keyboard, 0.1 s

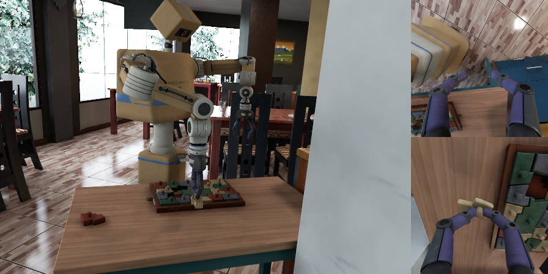R -8 449 1025, 1 100 -1, -29 1 96, 8, tips 0 -13 145, 0 12 146. L 220 381 1637, 1 100 0, 98 -1 19, 45, tips 0 31 146, 0 -30 146. Base. Camera 1261, 1 23 97, 100 -5 0

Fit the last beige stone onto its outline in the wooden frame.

R> a8 r1 w25 e9 x8
